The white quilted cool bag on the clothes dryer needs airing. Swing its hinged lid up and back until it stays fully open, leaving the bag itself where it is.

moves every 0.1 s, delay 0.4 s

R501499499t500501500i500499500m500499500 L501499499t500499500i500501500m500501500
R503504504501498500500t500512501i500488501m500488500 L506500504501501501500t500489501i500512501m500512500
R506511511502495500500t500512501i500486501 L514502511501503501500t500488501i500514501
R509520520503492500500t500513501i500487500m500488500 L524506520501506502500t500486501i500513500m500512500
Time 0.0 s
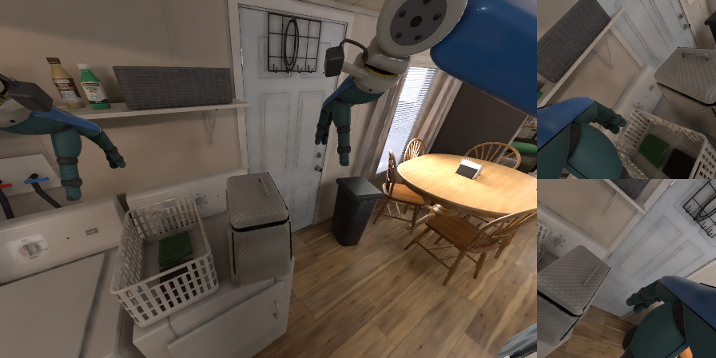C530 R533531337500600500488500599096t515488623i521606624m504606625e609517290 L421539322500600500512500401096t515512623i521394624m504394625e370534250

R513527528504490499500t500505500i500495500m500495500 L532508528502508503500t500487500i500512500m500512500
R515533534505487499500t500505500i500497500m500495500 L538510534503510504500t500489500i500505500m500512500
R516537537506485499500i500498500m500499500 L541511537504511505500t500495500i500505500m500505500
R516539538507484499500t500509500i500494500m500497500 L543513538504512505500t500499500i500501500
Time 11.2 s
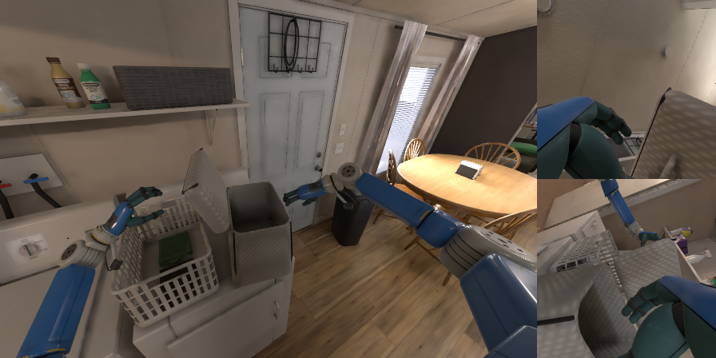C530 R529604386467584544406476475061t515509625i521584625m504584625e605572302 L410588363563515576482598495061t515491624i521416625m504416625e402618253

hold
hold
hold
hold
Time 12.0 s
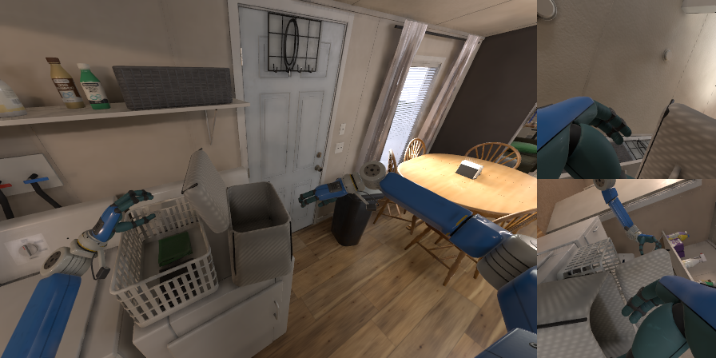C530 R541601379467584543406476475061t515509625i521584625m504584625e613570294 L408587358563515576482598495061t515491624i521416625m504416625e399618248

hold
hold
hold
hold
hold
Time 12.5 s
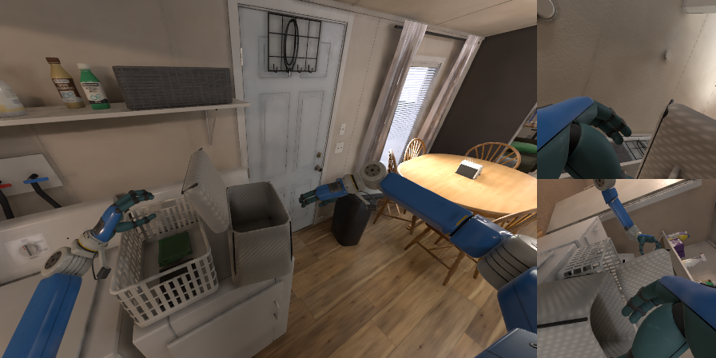C530 R541601380467584543406476475061t515509625i521584625m504584625e613570294 L408587358563515576482598495061t515491624i521416625m504416625e399619248

hold
hold
hold
hold
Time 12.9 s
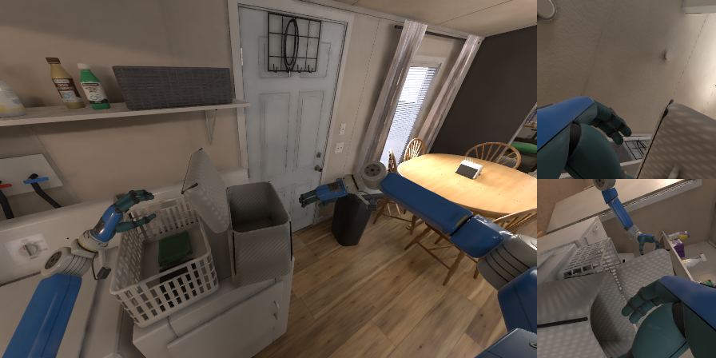C530 R541601380467584543406476475061t515509625i521584625m504584625e613570294 L408587358563515576482598495061t515491624i521416625m504416625e399619248

hold
hold
hold
hold
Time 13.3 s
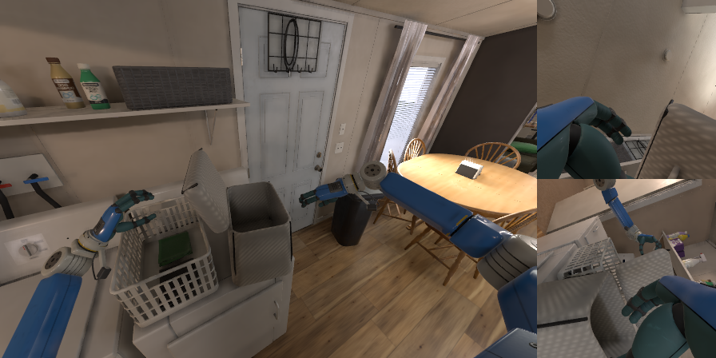C530 R541601380467584543406476475061t515509625i521584625m504584625e613570294 L408587358563515576482598495061t515491624i521416625m504416625e399619248

done
